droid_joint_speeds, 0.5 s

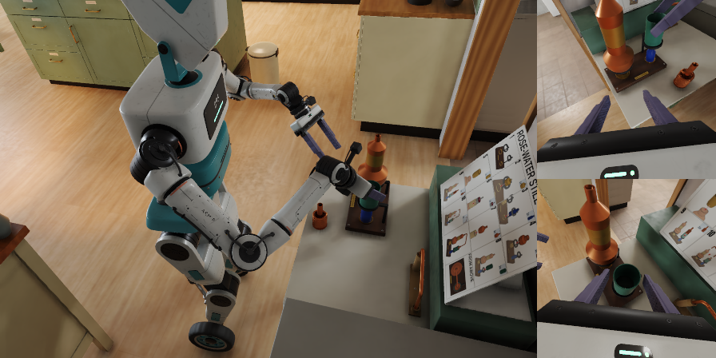R joints 53 27 -57 95 -130 63 11, 592 -15 167, 48 47 -74, 70 -71 1, 78. L joints 3 44 -16 130 -141 67 10, 463 192 135, 60 -35 -72, -50 -87 0, 76. Torso joints 389. Base. Camera 472 -871 1050, -16 70 -70, 99 15 -8

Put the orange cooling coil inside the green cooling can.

[-0.08, 0.38, 0.14, 0.58, 0.16, 0.14, 0.10, 0.39, 0.00, 0.00, 0.00, 0.00, 0.00, 0.00, 0.00, 0.40, 0.000, 0.000, 0.000, 0.000]
